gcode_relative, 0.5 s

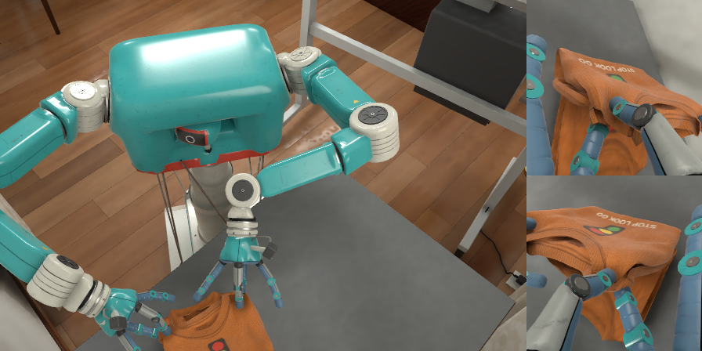R 610 -151 974, 38 69 -62, 3 -67 -74, 1, tips 0 -7 125, 83 0 119, 0 7 128, -75 0 122. L 583 2 975, 81 -21 -55, 51 -21 84, 0, tips 0 3 124, 76 0 122, 0 -10 128, -85 0 117. Base. Camera 912 -22 1841, -57 12 -81, 22 98 0

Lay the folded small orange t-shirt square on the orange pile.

T1 G91 G1 X-25.1 Y-6.6 Z-28.0 A0.3 B-1.0 C-0.1 S0.0
T2 G91 G1 X-21.5 Y-5.9 Z-25.4 A0.4 B-0.8 C0.0 S0.0
